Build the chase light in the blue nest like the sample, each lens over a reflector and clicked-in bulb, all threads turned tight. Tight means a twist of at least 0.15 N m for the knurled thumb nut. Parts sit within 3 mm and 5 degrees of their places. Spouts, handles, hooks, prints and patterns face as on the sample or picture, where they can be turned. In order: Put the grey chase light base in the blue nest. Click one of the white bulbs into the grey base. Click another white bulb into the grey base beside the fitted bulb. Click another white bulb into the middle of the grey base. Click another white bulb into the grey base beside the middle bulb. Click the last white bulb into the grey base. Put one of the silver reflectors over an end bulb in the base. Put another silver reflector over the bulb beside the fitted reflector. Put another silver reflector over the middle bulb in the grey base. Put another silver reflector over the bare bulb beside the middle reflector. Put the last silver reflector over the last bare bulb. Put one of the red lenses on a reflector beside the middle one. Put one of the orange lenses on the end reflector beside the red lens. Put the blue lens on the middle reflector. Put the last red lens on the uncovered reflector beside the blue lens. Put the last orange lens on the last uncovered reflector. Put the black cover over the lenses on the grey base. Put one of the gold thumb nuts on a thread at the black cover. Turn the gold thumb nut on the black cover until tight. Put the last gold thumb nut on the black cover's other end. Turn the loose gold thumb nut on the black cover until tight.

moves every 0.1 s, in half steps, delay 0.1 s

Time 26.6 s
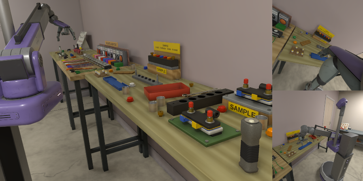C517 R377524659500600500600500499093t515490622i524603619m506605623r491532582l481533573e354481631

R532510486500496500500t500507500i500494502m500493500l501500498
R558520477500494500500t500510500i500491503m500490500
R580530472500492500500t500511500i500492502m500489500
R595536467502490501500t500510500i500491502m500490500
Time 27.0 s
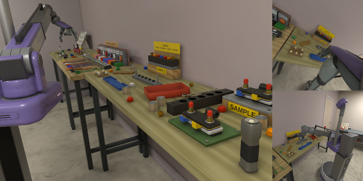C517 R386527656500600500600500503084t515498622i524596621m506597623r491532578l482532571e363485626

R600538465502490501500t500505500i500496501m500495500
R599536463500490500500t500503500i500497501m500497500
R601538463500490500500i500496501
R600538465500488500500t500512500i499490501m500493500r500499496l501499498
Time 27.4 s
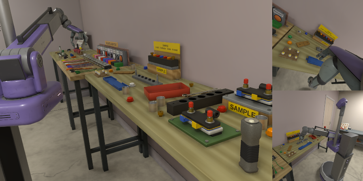C517 R406536649499600500599501510070t515505622i524590623m506590623r491532578l482532570e382493617

R600538465501488498500t499500500i500499500m500499500r500500499l501500500
R601538464501490498500t500506500i500499500m500496500r500499499
R599538463500490500500t500495500i500505500m500503500r500500501l500501502
R599538463500490500500
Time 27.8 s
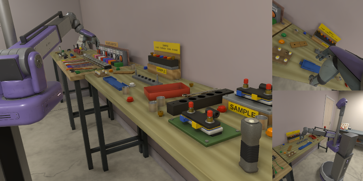C517 R427544642499600500598501518061t515510622i524586623m506586623r491531578l482532570e400500608

R598538465501490498500
R601538464501490498500
R600540465500488500500
R601538464500488500500
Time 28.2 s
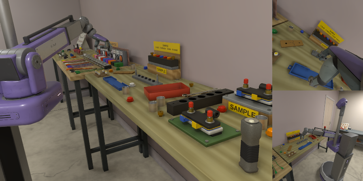C517 R448553635499600500597501526067t515507622i524589623m506589623r491531578l482532571e418508599

R599538463501490498500
R598538465501490498500
R598538465501490498500
R598538465501490498500
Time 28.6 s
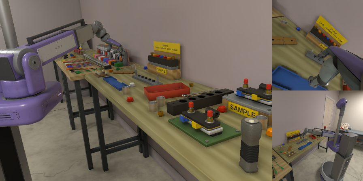C517 R469561628499600500594501534067t515507622i524589623m506589623r491531578l482532571e436515591

R599538463501490498500
R598538465500488500500
R598538465500488500500
R593538467503492499500
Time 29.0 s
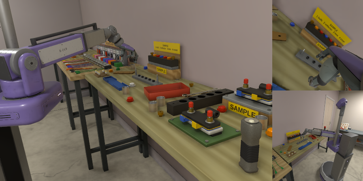C517 R489569621499600499591501541067t515507622i524589623m506589623r491531578l482532571e455522584

R589538467503494499500
R570534474
R547528481
R522516490
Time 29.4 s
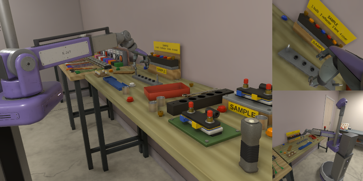C517 R506578615499600500589501545067t515507622i524589623m506589623r491531578l482532571e468528579

R507506494
hold
hold
hold
hold
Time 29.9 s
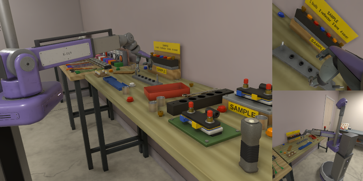C517 R508579615500600500589500545067t515507622i524589623m506589623r491531578l482532571e469529579

hold
R499496497
hold
R500496496
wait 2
